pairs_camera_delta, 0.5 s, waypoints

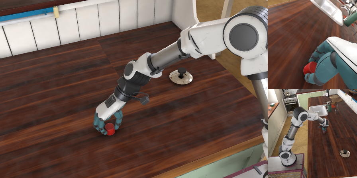R -85 141 1039, 0 74 68, -91 28 -30, 29, tips 15 25 124, 21 68 126, 4 70 125, -12 64 122. Camera 828, 0 -74 -67

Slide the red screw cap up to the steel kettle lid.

position x=+33 y=-18 z=+12 rotation rx=-0.4 ry=-0.1 rz=+0.1 grip=-15 thumb thumb_x=+1 thumb_y=+14 thumb_z=-3 index index_x=-1 index_y=-8 index_z=-2 middle middle_x=+0 middle_y=-4 middle_z=-1 ring ring_x=+0 ring_y=+0 ring_z=+0
